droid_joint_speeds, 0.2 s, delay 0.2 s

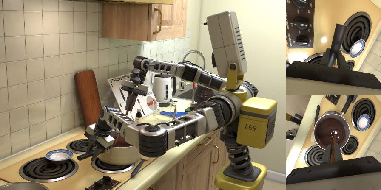R joints 105 -8 -82 63 -82 85 -63, 461 154 237, 12 25 -96, 69 68 27, 9. L joints 67 80 -68 109 -108 70 122, 465 402 93, 41 4 -91, 91 2 41, 23. Torso joints 467. Base. Camera -375 1341 673, 52 -81 -25, -83 -55 4

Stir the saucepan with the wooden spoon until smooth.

[-0.02, 0.03, 0.11, 0.32, 0.19, 0.06, 0.31, 1.00, 0.00, 0.00, 0.00, 0.00, 0.00, 0.00, 0.00, 0.84, 0.000, 0.000, 0.000, 0.00]
